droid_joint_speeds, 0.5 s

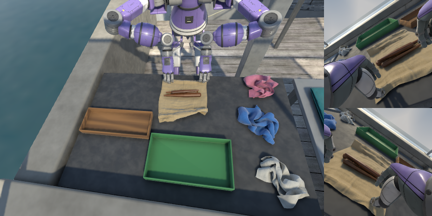R joints 121 46 -117 135 33 -75 107, 434 -107 859, 0 5 -100, 100 -4 0, 33, tips 15 22 125, 21 69 126, 4 72 125, -13 69 122. L joints 108 40 -106 133 31 -85 107, 425 67 848, 1 -6 -100, -100 -5 0, 32, tips 15 -24 124, 21 -70 125, 4 -72 125, -13 -69 122. Torso joints 399. Base. Camera 1129 -38 1647, -52 -12 -85, -7 99 -11

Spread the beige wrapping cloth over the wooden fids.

[-0.13, 0.01, -0.05, 0.02, -0.18, -0.03, 0.07, 0.74, 0.000, 0.006, 0.000, 0.000, -0.001, -0.002, 0.000, -0.007, 0.000, 0.000, 0.000, 0.000, -0.05, -0.10, 0.00, -0.08, -0.03, -0.03, 0.02, 0.71, 0.000, -0.004, 0.001, 0.000, 0.004, 0.000, 0.000, 0.004, 0.000, 0.000, 0.000, 0.000, 0.000, 0.000, 0.000, 0.000]
